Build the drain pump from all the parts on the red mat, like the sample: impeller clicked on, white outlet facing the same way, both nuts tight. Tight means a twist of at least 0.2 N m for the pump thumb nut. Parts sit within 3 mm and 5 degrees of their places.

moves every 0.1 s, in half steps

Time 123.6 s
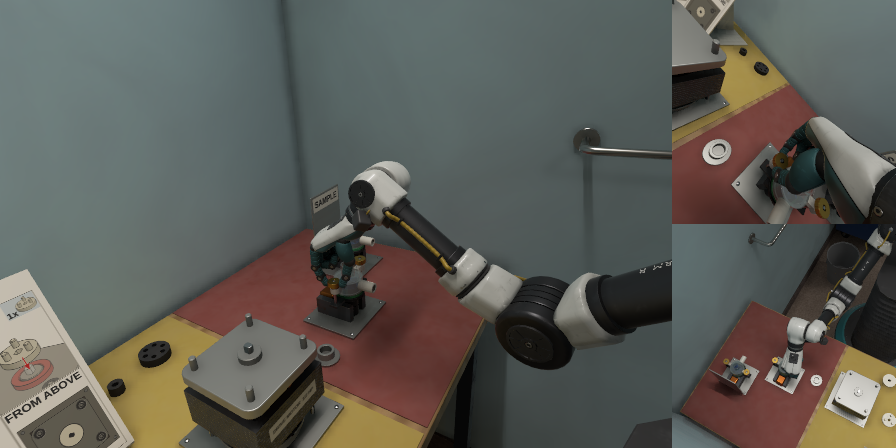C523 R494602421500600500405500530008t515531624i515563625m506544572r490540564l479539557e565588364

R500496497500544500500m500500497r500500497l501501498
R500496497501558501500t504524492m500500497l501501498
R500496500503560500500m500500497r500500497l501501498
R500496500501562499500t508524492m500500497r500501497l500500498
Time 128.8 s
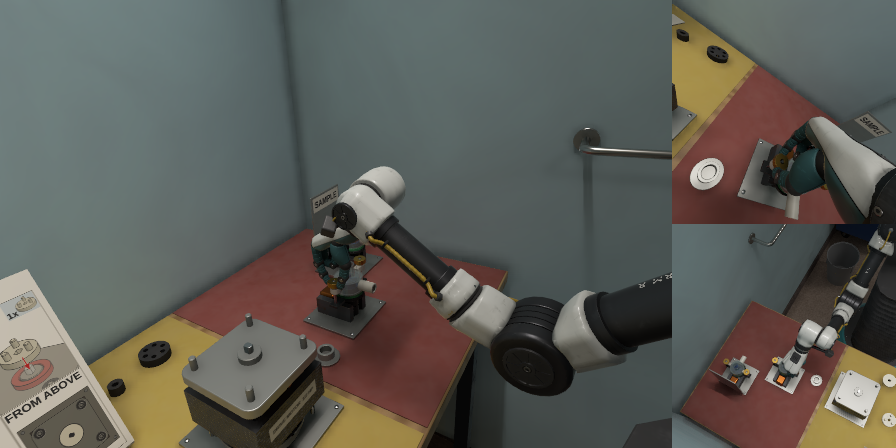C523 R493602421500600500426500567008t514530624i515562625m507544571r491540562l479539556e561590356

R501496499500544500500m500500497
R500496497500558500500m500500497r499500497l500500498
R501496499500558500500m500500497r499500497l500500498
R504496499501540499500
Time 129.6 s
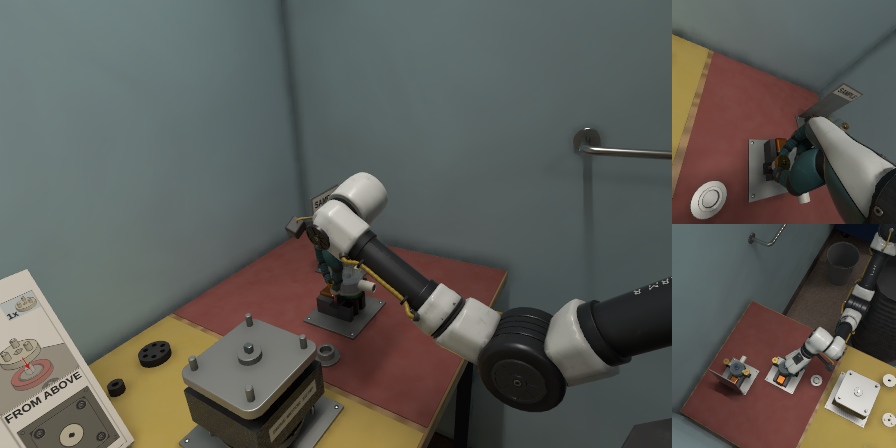C523 R492602421500600500458500591007t513531624i515561625m507544565r490541558l479541552e555589350

Rt499501500i500498500m500500501r500499500l500500501
Rt499498500i500502500
Rt499496500i499503500
Rt499492500i499507500m500500502r500500502l500499501
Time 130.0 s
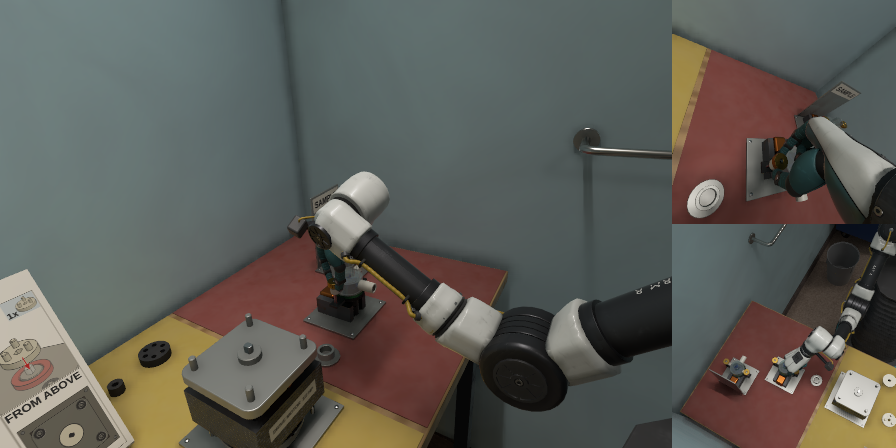C523 R494602422500600500458500591013t513527624i515565625m507544566r490540558l478540553e555589350

Rt500492500i499508500m500498504r500500503l501498503
Rt502495500m500498504r500499504
Ri500503500m499500506r500501505l501498503
R500484497t501501500l500500502
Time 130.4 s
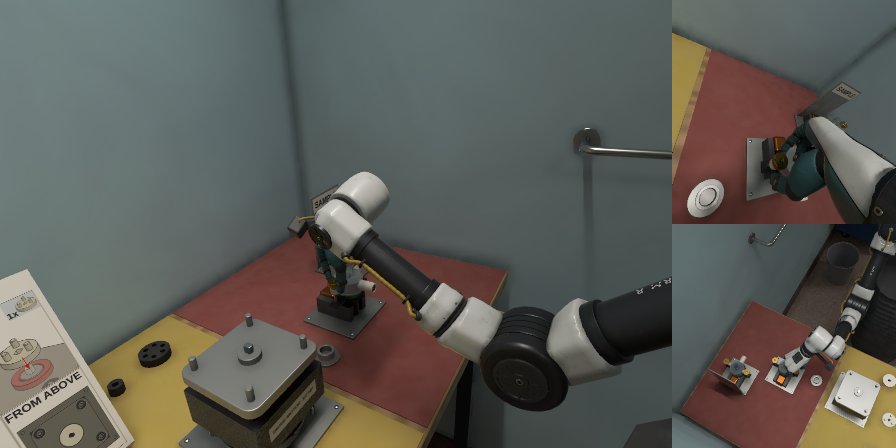C523 R494602421500600500458500591022t514521624i515572625m506543571r490540563l479538556e555589350

R500458497i500499500m500501504r500501503l500500502
R504440504500494500500t500501501r500500502
R513442516500480500500l500500501
R521462527500466500500r500500501l500500501
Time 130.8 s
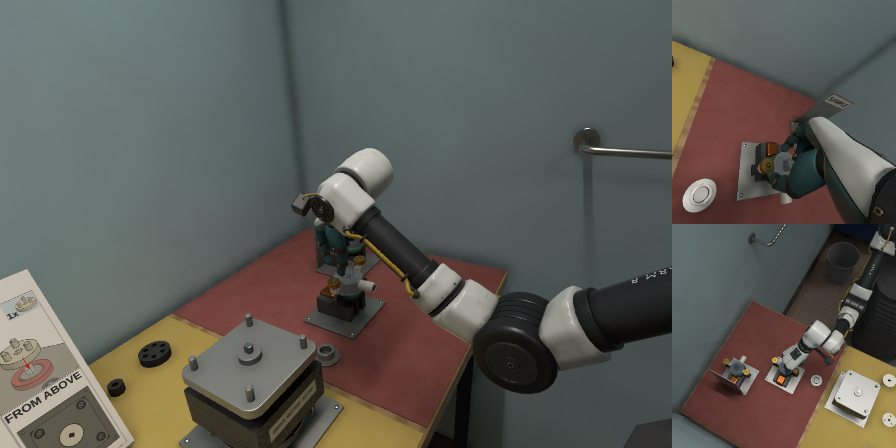C523 R495592424500600500450500587021t514522625i515572625m507543574r490540565l479538558e554586353

R524480532500460500500
R524492532500460500500l500501501
R523500531500460500500
R524504530499460501500
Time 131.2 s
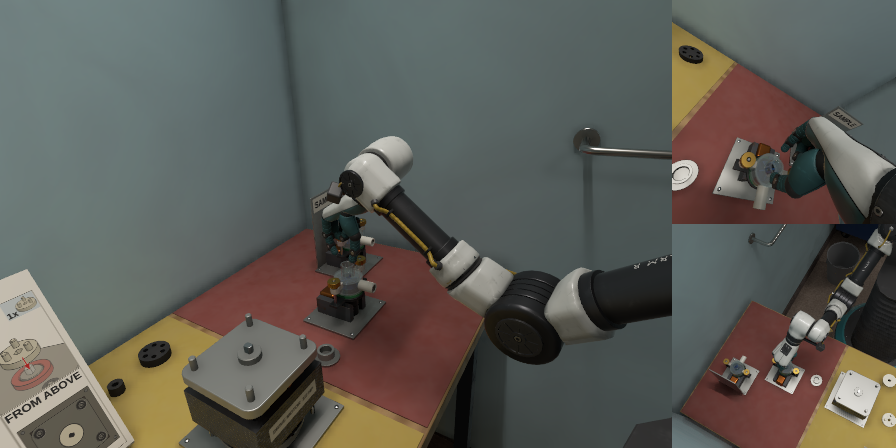C523 R500591431501600500428500569021t514522625i515572625m507543574r490540566l478539559e562585363

R524506530499460501500
R524506532501460501500
R524506532501460501500
R524510532500462500500
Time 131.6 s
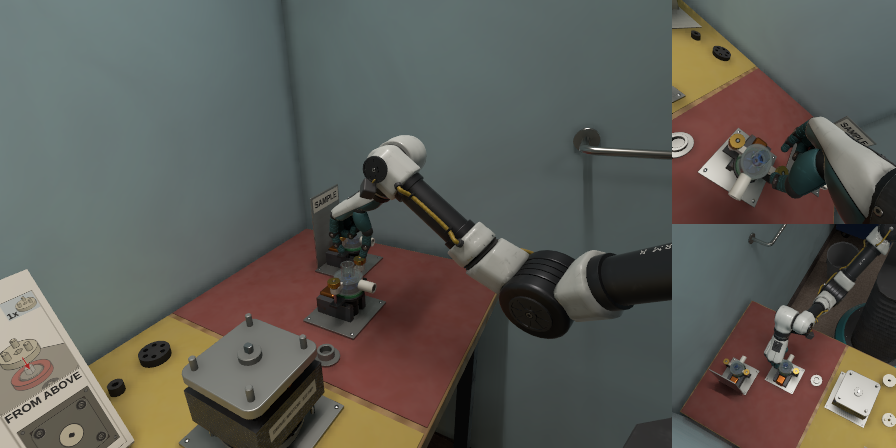C523 R504594438500600500412500547021t514522625i515572625m507543574r490540566l478539559e570583372

R524516532500462500500
R520526525500468500500
R513534513500482503500
R504534501
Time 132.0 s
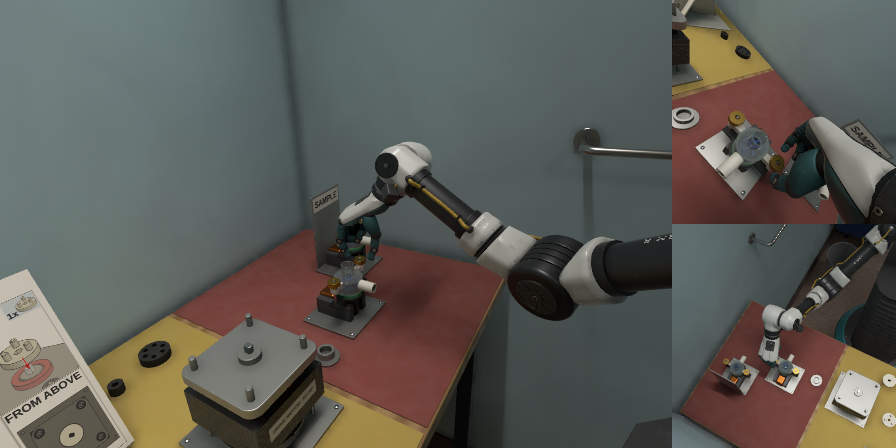C523 R507600442500600500405500530021t514522625i515572625m507543574r490540566l478539559e575579378

R501520499500498500500
hold
hold
hold
Rt500507500i500495500
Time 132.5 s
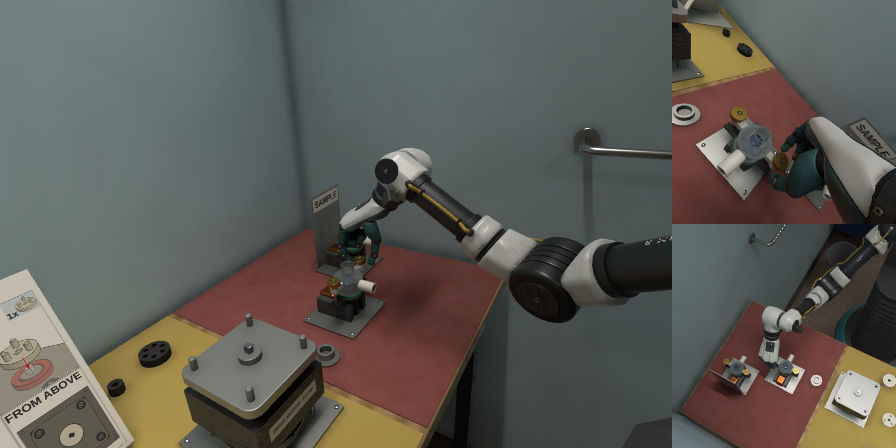C523 R507602443500600500404500529021t514522625i515572625m507543574r490540566l478539559e576580377

hold
Ri500494500
Rt500506500i500494500
Rt500501500i500494500
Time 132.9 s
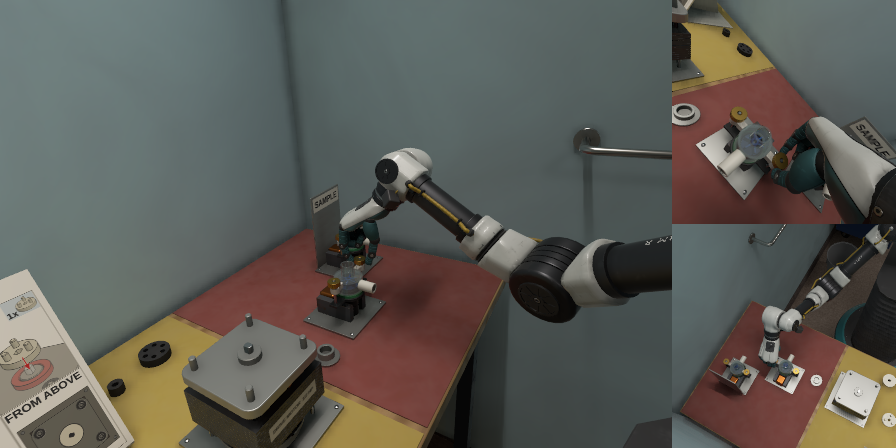C523 R507602442500600500404500530011t514529625i515565626m507543574r490540566l478539559e576580377

Ri501494500
Rt501506498i501495499
R501496496t502516496i502488496m500500498r500500498l501500498
R501496496t502524492i503480492m500500497r500500497
Rt503525491i504478491l501500497
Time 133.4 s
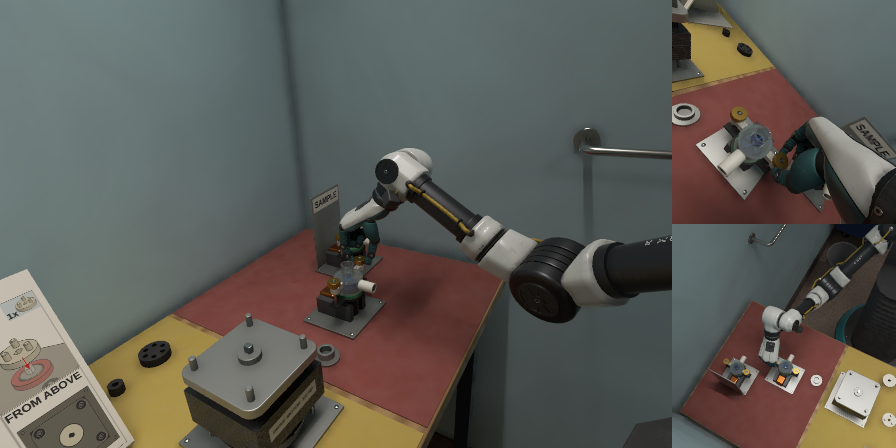C523 R507602442500600500404500530008t515530625i515563626m507543573r490540564l479539558e576580377

R500494497500512500500t502525491i504477491m500500497r500500497
R500494497500532500500m500500497r500500497l501500498
R499494496501550501500m500500497l500500498
R500494497503560500500t504524491m500500497r500500497l500500498
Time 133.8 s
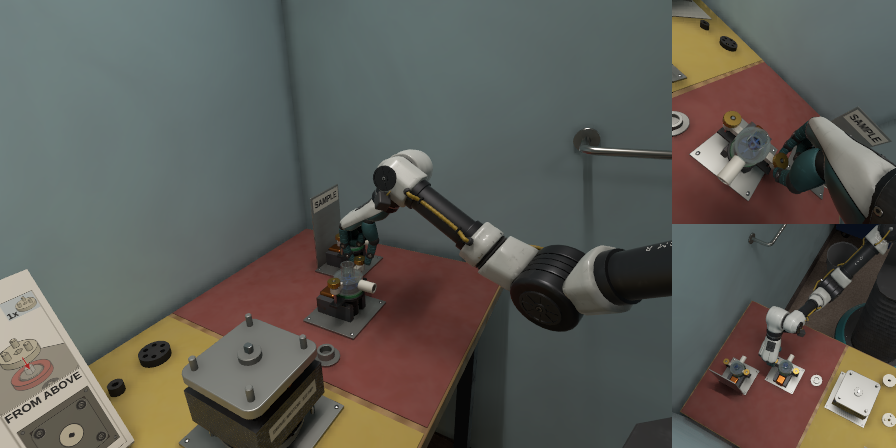C523 R507602442500600500412500547008t512531624i515562625m507544569r491540561l479539555e575583375

R500494497501562499500
R501494499500562500500t508524491m500500497r500500497l500501498
R501494499500560500500
R501494499501560499500m500500497r499501498l500501498
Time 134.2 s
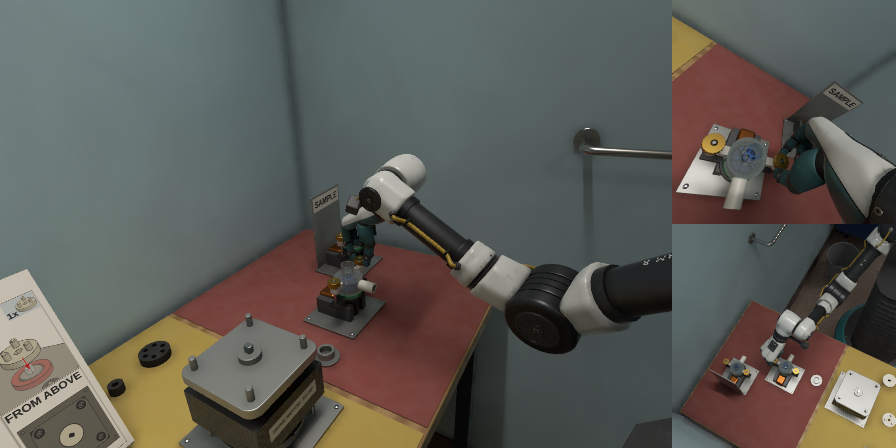C523 R507602442499600500439500579008t512531624i515562625m507544566r491540558l479540553e570587369

R500494497501548499500
R500494497501528499500
Rt508525492m500501498r500501499l500501499
R501494499500502500500
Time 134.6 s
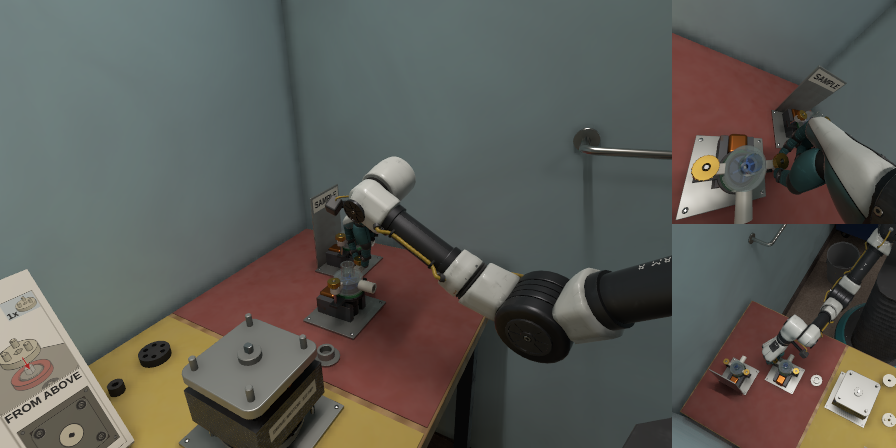C523 R507602442500600500458500591008t512531624i515562625m507544564r490541557l478541552e566587365

hold
Rt507520494i503482494r500501499
Rt502508498i501493498r500501500
Rt500499500i500501500m500500501r500499500
Rt500497500i500503500r500499501
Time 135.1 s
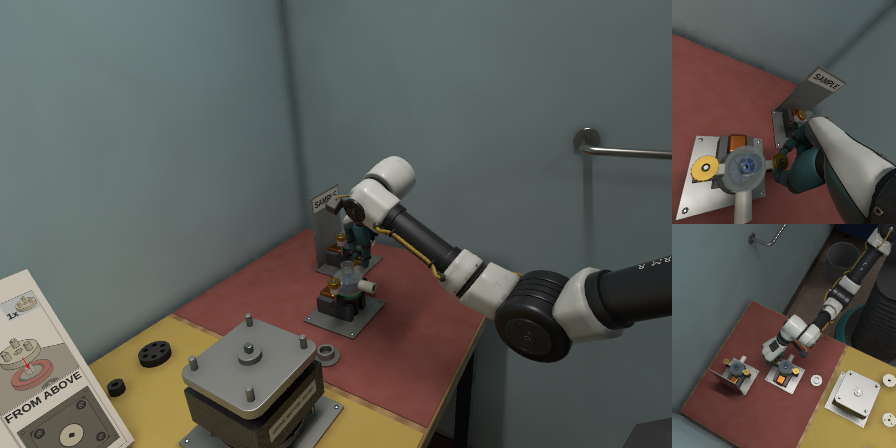C523 R507602442500600500458500591010t512529625i515563626m507545563r490542556l478541551e566586366

Rt500496500i500505500
Rt502492499i500509499m500500503r500499504l500499501
Ri500506500m499499507l501498505
Rt502496500m499498508r500499507l500499504
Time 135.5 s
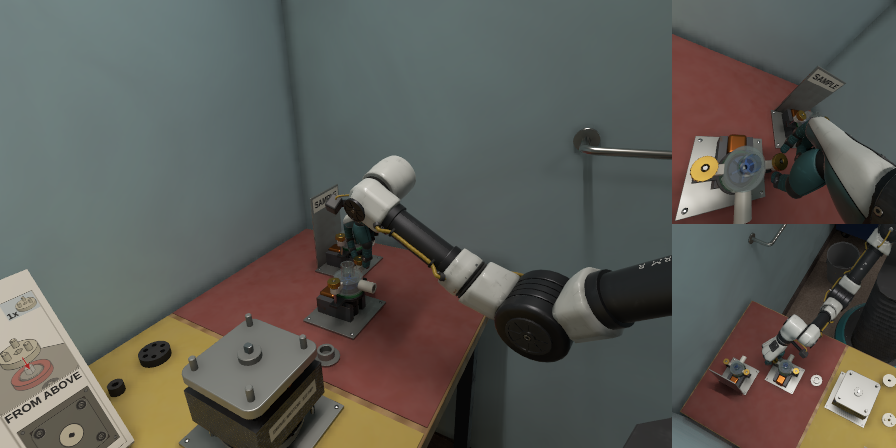C523 R507601442500600500458500591019t513524624i515570625m507544565r490541558l478541552e566586366

Rm499499507l500499503
Rt501501500m500500504r500500504l500500502
hold
Rm500501502r500500502l501500502
hold
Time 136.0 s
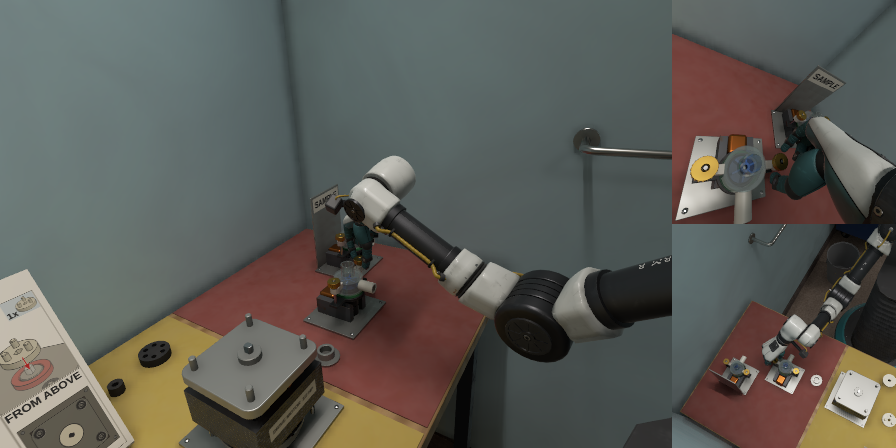C523 R507602442500600500458500591021t515522624i515572625m506543574r490540565l479540557e566586366

Rl500500502
R500496497500486500500l500500502
R500496497500456500500
R501496499500432500500
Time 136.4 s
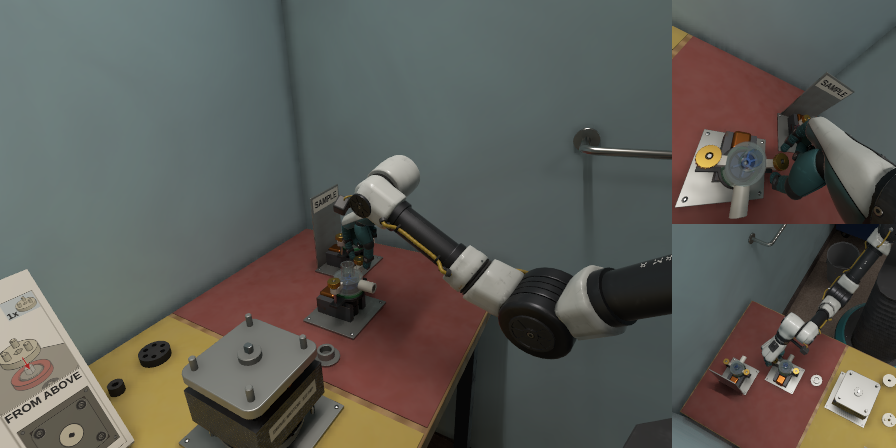C523 R507602442500600500442500582021t515522624i515572625m506544574r490540566l479539559e568586367

R503496497501422501500
R503496497501420501500
R500494497500418500500
R500492497500432500500
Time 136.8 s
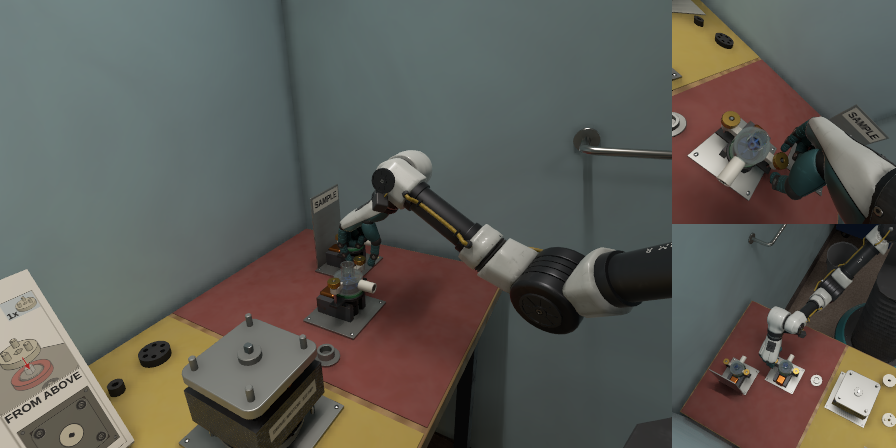C523 R507602442501600500408501540021t515522624i515572625m506544574r490540566l479539559e575583375

R500492497500462503500
hold
hold
R500496497500500500500
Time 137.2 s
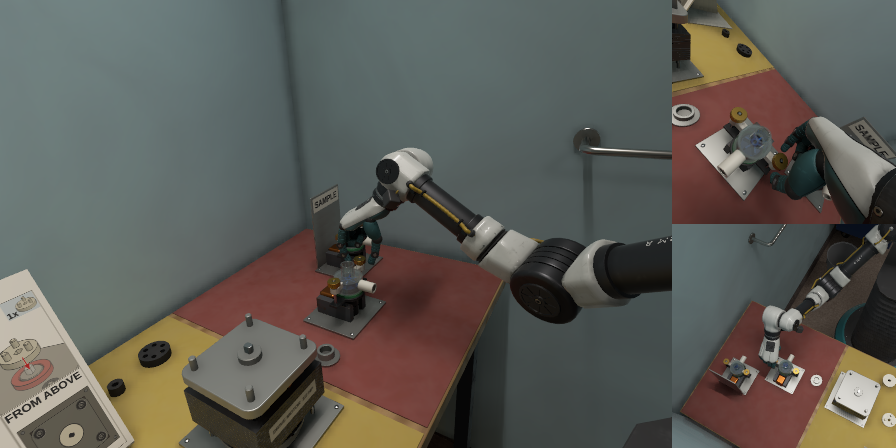C523 R507601442500600500405500530021t515522624i515572625m506544574r490540566l479539559e576580377

hold
hold
Rt500504500i499495500
hold
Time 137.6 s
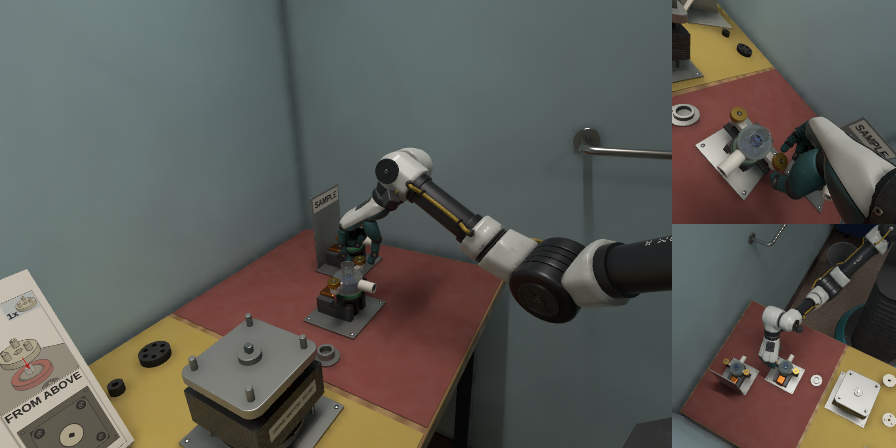C523 R507602442500600500404500530018t515524624i515570626m506544574r490540566l479539559e576580377

Ri500495500
Rt500504500i500494500
Ri500494500
Rt500503500i500494500
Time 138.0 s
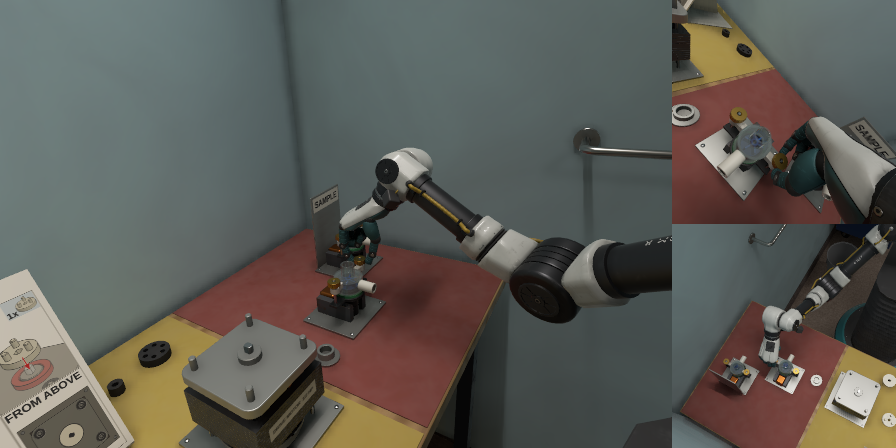C523 R507602442500600500405500530012t515528624i515564626m506544574r490540566l479539559e576580377

Rt500504500i500498499
Ri501494498
Rt501512497i502486496m500500497r500501498l500500498
Rt502520493i504478492r500500497
R501496496500502500500t502522492i504477491m500500497l501500497
R501496496500522500500t502522492i504476491m500500497r500500497
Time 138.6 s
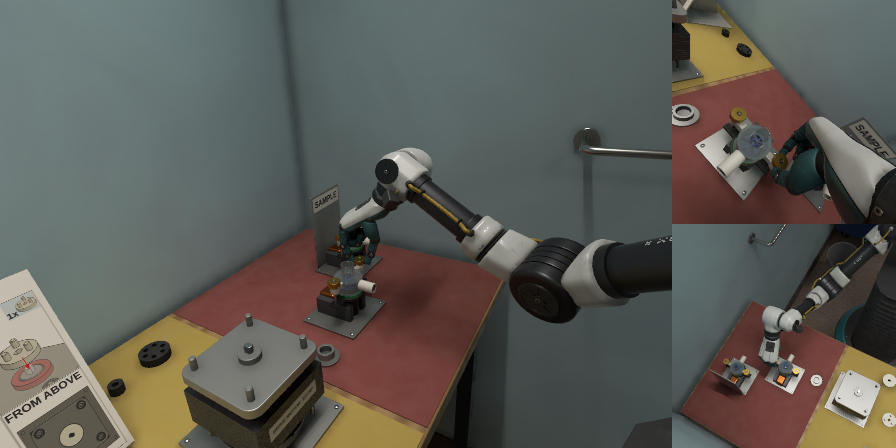C523 R507602442500600500405500530008t515530624i516562625m506544572r490540564l479539557e576580377

R501496496500544500500m500500497r500500497l501501498
R501496496500556500500t503522493m500500497r500500497l500500498
R503496497500560500500t505522493m500500497r500500497l500500498
R501496499501562499500
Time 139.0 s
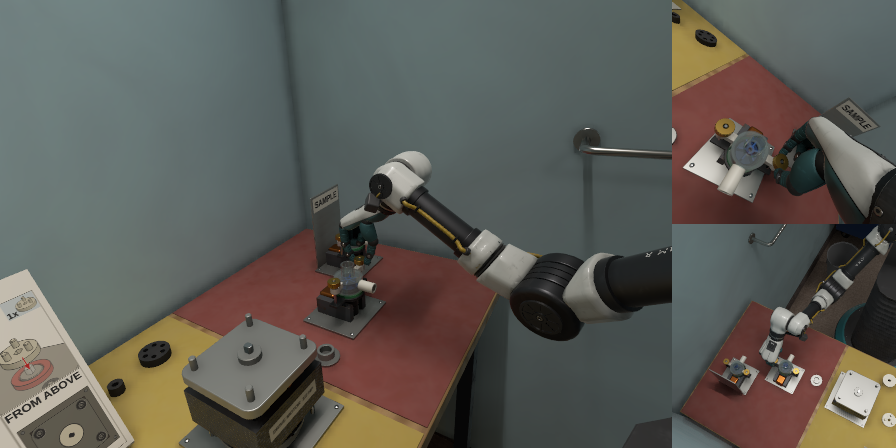C523 R507602442499600500417500556008t511530624i515562626m506544569r490540561l479540555e574585373

R501496499501562499500t507522493m500500497r500501497l500501498
R503496497501560499500
R501496496500556500500t508523492i504477491m500500497l500501498
R501496496500540500500m500500497r499501498
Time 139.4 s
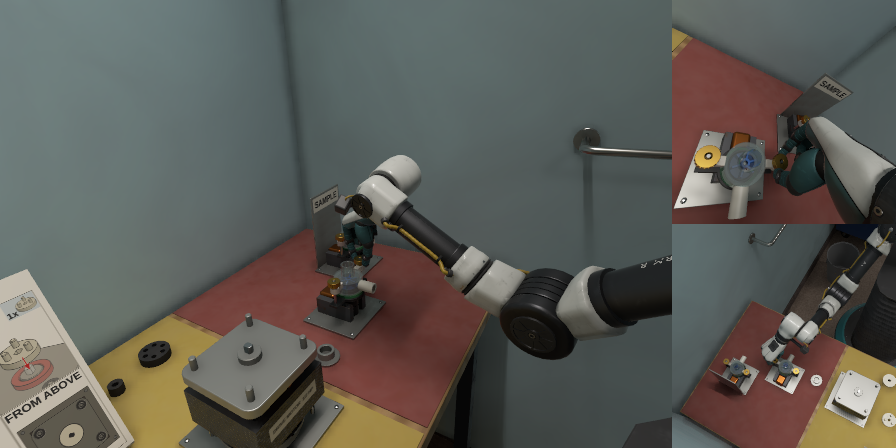C523 R507602442499600500451499587009t512530624i516562626m506544565r491541558l479541552e568587367

hold
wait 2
Rt504513497i501487496r500501500
Rt500501500i500499500r501500500
Rt500498500i500502500r500499500
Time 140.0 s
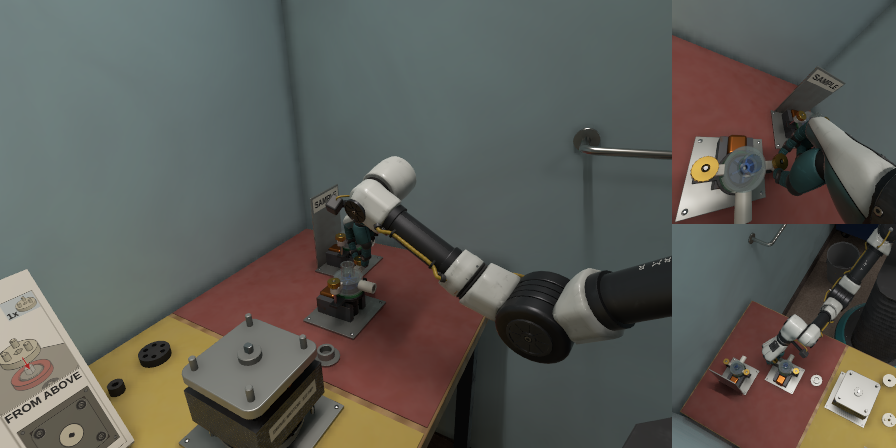C523 R507602442499600500458499591009t512529624i516562626m506544563r490542556l478541552e566587365

Rt500496500i500504500r500499500
Rt501491500i500509499m500500502r500499502l500500502
Rt502492500i499509499m500500504r500500504
Rt502497500i499506499m500500507r500499503l500498505
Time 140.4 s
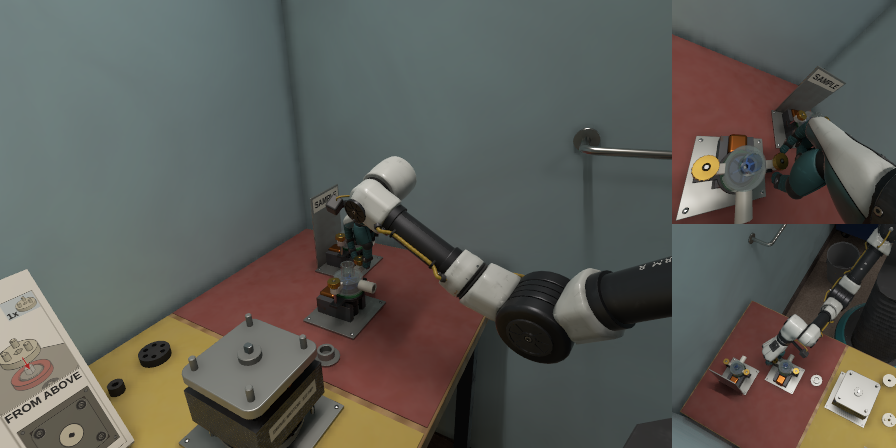C523 R507602442499600500458500591018t512523624i516569626m506544564r490540558l478541552e566587365

Rt502500500i499501500m500500506r500500506l500499503
R500496497500486500500m500500506l500500503
R500496497500458500500t501501500m500499505r500500504l500500503
R501496499501432499500m500500502r500500502l500500502
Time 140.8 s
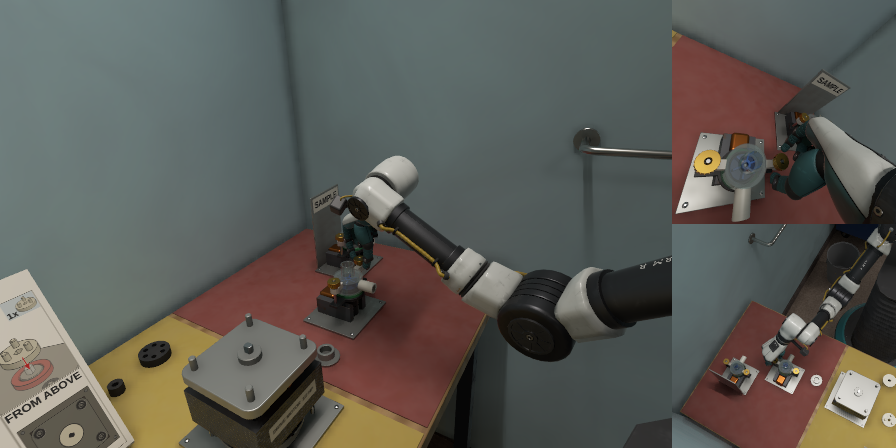C523 R507602442500600500448500585021t514522624i515572625m506544572r490540564l478540557e568587367

R501496499500420500500m500500502r500500502
R501496499500418500500l501500501
R500496497500418500500l501499501
R501494496500434500500l501500501
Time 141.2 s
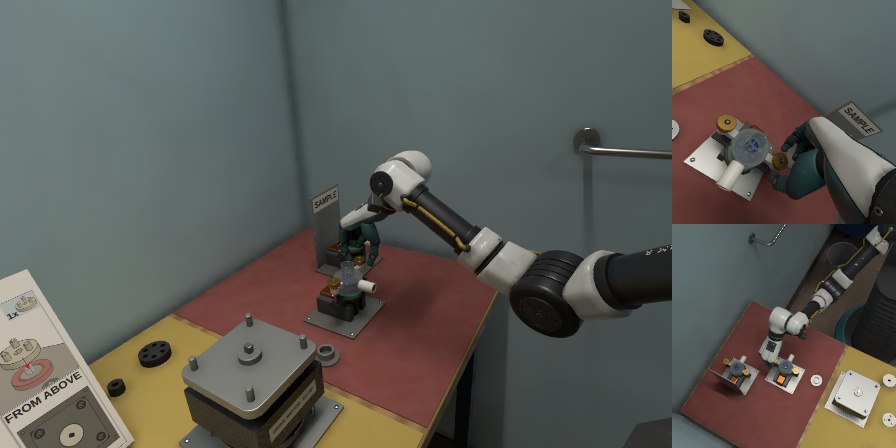C523 R507602443500600500414500552021t515522624i515572625m506544574r490540566l478540559e575583375

R501494496500462503500l500500501
hold
hold
R500496497500500500500
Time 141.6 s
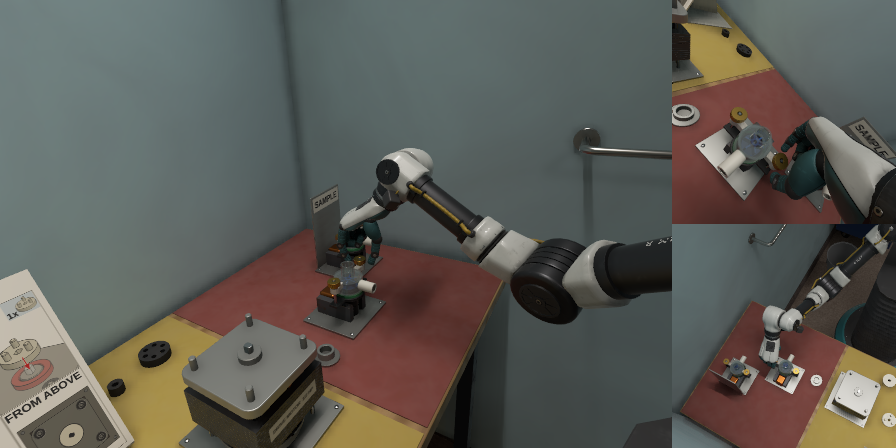C523 R507602442499600500405499530021t515522624i515572625m506544574r490540566l479539560e576581377

hold
Rt500504500i500495500
hold
Rt500504500i500495500
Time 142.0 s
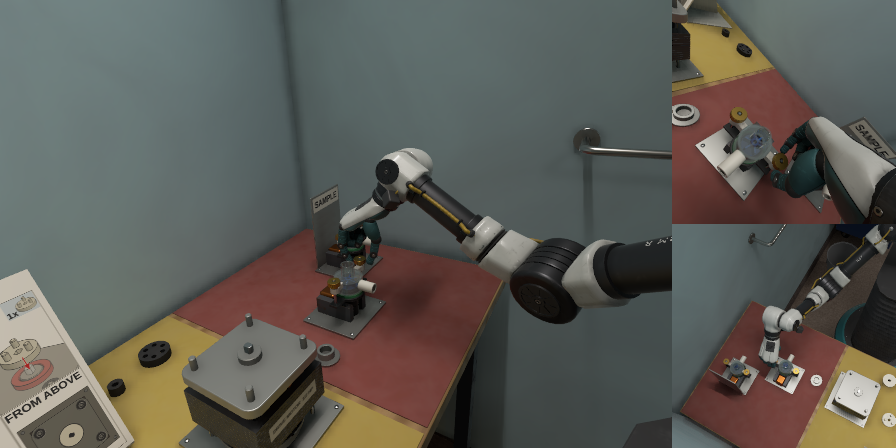C523 R507602442500600500405500530016t515526624i515568626m506544574r490540566l479539560e576580377

Rt500504500i500494500
Ri500495500
Rt500503500i500494500
Rt500501500i500496499
Rt501510497i502488496m500500498r500500498l500500498
Rt502519494i503481493m500500497r500500497
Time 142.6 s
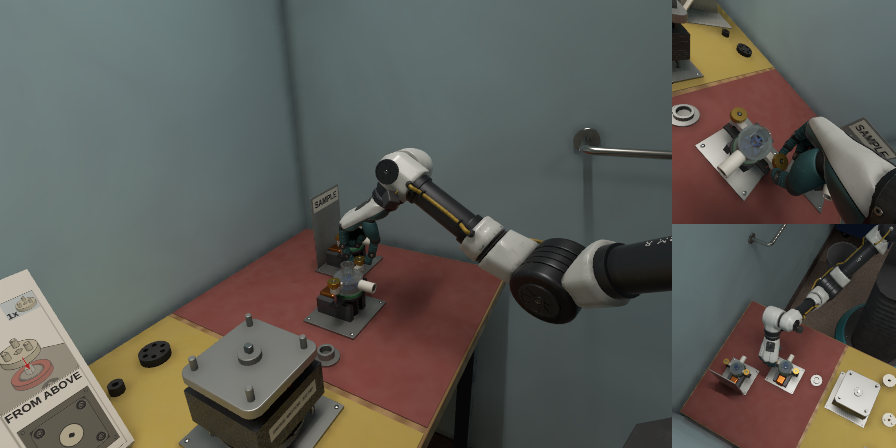C523 R507602442500600500405500530010t515529624i515563625m506544573r490540565l478540559e576580377

Rt503522492i504478491l501500497
R501496496500502500500i504479492m500500497r500500497
R501496496500522500500t503521493i504478492m500500497r500500497l501501498
R500496497500544500500m500500497l501500498
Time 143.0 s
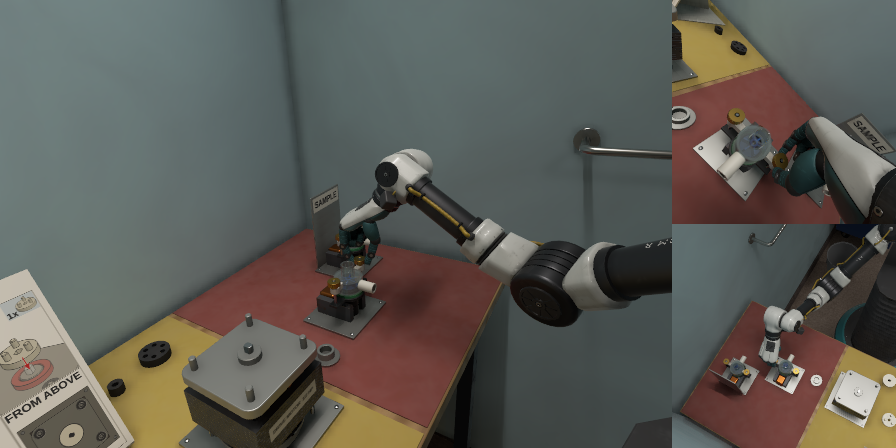C523 R507602442500600500408500539009t514530624i517562625m507544569r490540562l479540556e576581377

R500496497500556500500m500500497r500500497l500500498
R500496497500560500500
R501496499500562500500t507521493m500500497r500500497l500500498
R501496499501560499500
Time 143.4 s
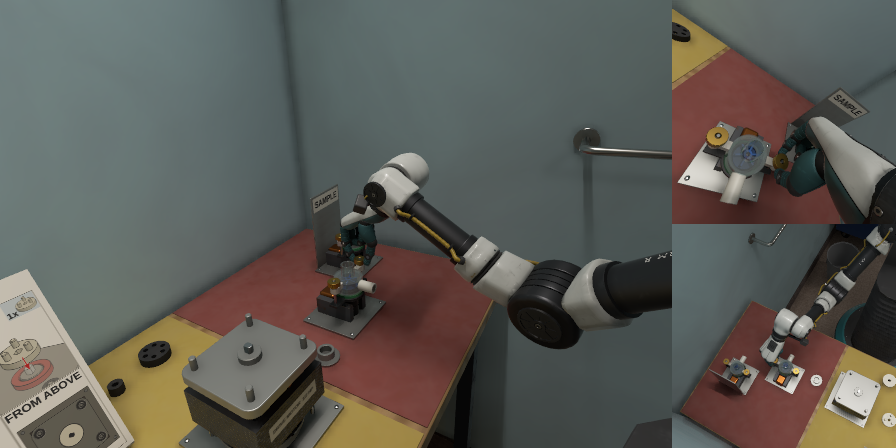C523 R507602442499600500431500572008t511530623i517562625m507544566r491540559l479540554e573586371

R503496497501560499500t509522493m500500497r499501498l500501498
R501496496501558499500
R501496496500540500500
Rt510521493m500501498r500501499l500501499
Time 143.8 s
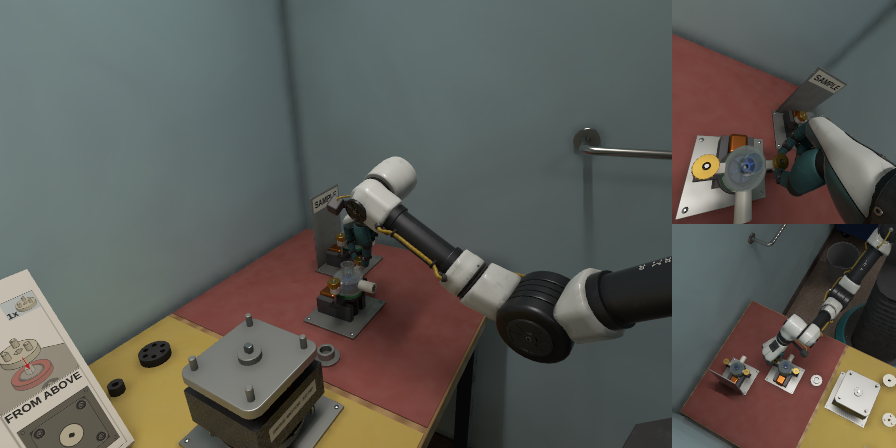C523 R507602442499600500458499591008t511530624i517562626m507544564r490541557l478541552e567587366

hold
hold
Rt505512497i501488496
Rt499501500i500499500m500499501
Rt499498500i500502500l500499500
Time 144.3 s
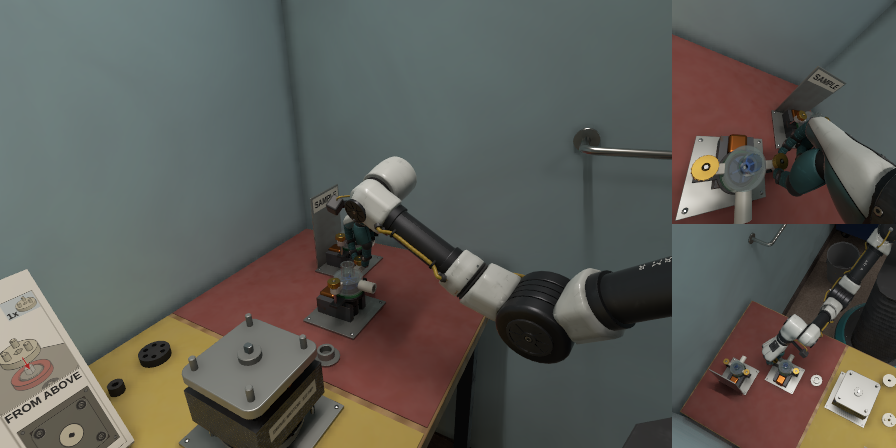C523 R507602442499600500458499591010t512529624i517564626m507544563r490541557l478542552e566587366

R500496497t499496500i500504500
Rt501493500i500508500m500500503r500499502l500500501
Rt503493500i499508499m500500506r500500504l500500503
Rt503496500i498505499m500499507r500499503l501499503
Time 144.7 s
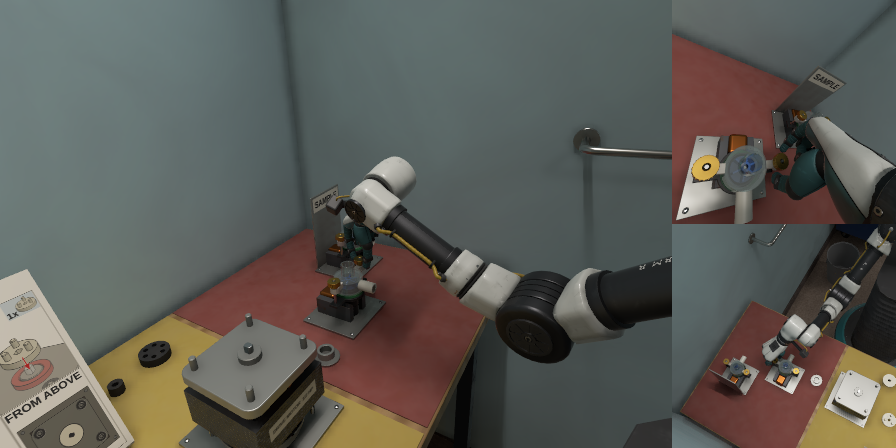C523 R507602442499600500458500591021t513522624i517572625m507544567r490541559l478541553e566587366

Ri498501500m500500506r500499506l501498505
R500496497500486500500m500500505r500499505l501499504
R500496497500458500500l500499504
R501496499501432499500t501501501i500499500r500500502l500500502
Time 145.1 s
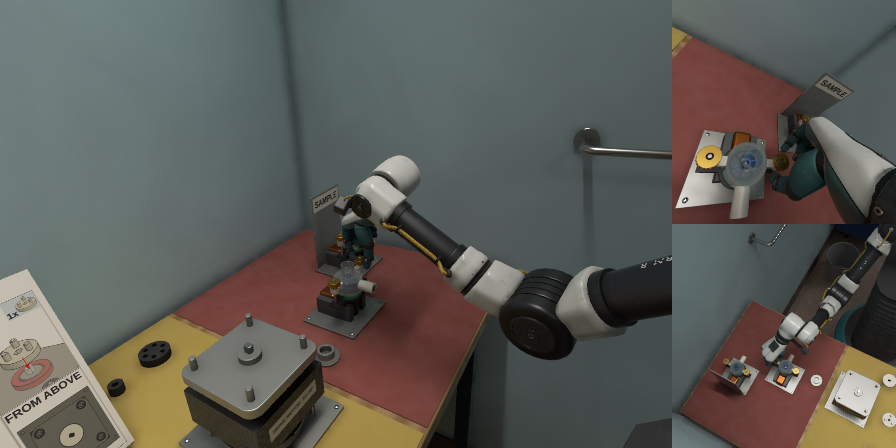C523 R507602442500600500442500582021t514522624i515572626m507543573r490540565l478539558e568587367

R501494499500420500500r500500502
R503496497500420500500l501500501
R503494497500420500500m500500501
R500496497500434500500
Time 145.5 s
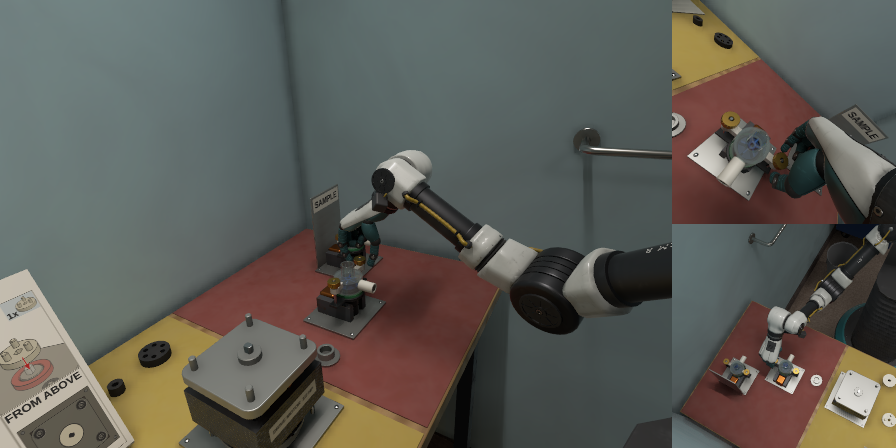C523 R508602442501600500408501540020t515523625i515572626m507543574r490540566l479539560e575583375

R500494497500460503500
hold
hold
hold
Rt500506500i500494500
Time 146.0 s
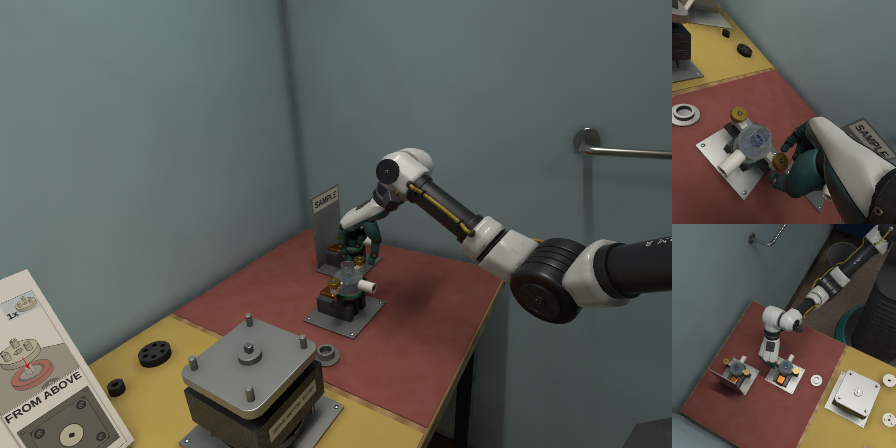C523 R507602442499600500404499530020t515523625i515572626m507543574r490540566l479539560e576581377

hold
Rt500506500i500494500
Rt500506500i500494500
Rt500500499i500494500
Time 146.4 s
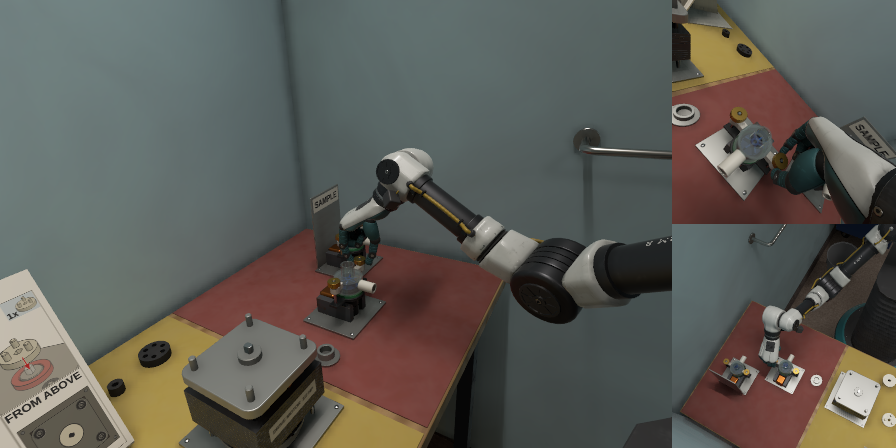C523 R507602442499600500404499530012t515528625i515566626m507543574r490540566l479539560e576581377

Rt500504499i500495499
Rt501514496i502487496m500500498r500501498l500500498
Rt502523493i504479492m500500497r500500497
R501496496500502500500t503526491i504477491l501500497
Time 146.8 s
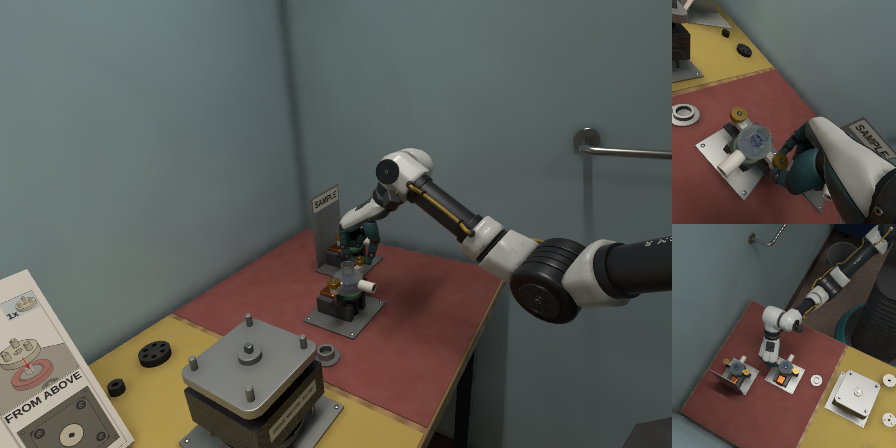C523 R507602442499600500405499530009t514529624i516563626m507544572r490540564l479539558e576581377

R501496496500522500500t503526491i504476490m500500497r500500497l501500497
R500496497500544500500m500500497r500500497
R499494496500556500500t504525491m500500497r500500497l500500498
R500494494500560500500t506525491m500500497r500500497l500500498
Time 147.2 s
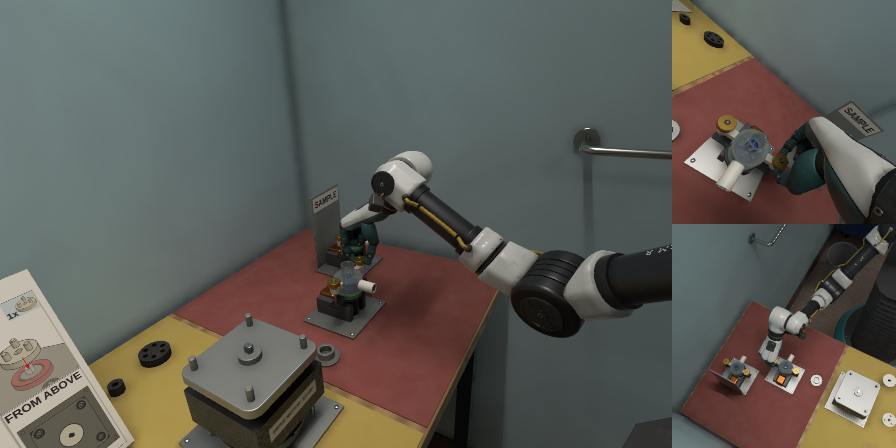C523 R507602442499600500417500556008t511530624i515562625m507544569r490540561l479539555e575584374

R501494496500562500500
R500494497501562499500t509525491i504477491m500500497r500501497l500501498
R500496497501562499500
R500494497501558499500t511525491m500500497l500501498
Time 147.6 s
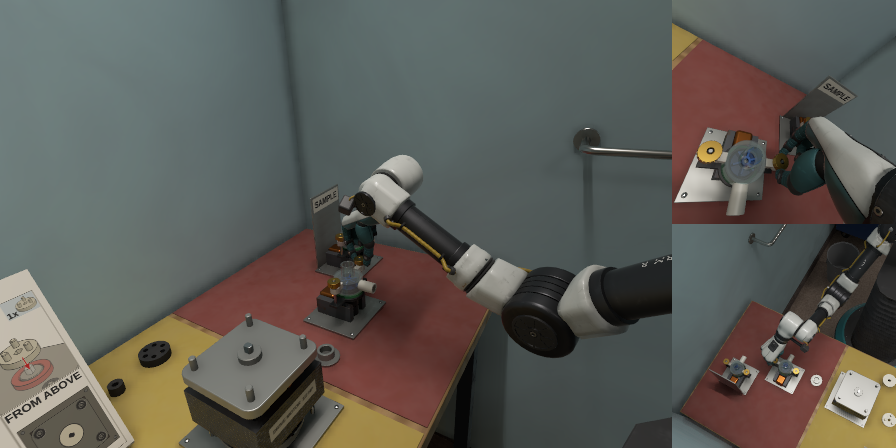C523 R507602442499600500447500585007t509531624i515562625m507544566r491541558l479540553e569587368

R501494496500540500500m500500497r499501498
R501494496500518500500
Rt514525491i504478491m499501498l500501499
hold
